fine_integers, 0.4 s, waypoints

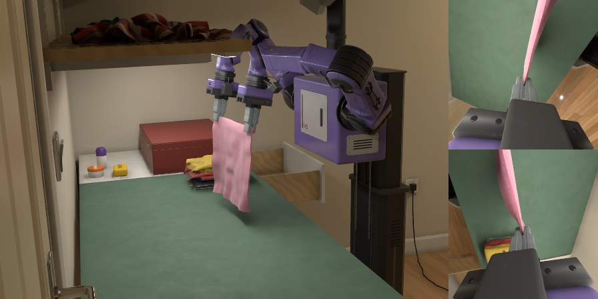R 418 -117 1082, 21 3 -98, 97 13 21, 4. L 390 119 1083, 20 2 -98, -97 -13 -21, 4. Base. Camera 920 1683 1398, -27 -94 -22, -96 28 -4
41817,-11693,108164,19757,22488,2344,423,38954,11851,108270,-22406,19675,-2088,418,0,0,0

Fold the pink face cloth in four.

41851,-11723,108162,19779,22448,2371,0,38982,11864,108260,-22363,19687,-2090,0,-4,0,4
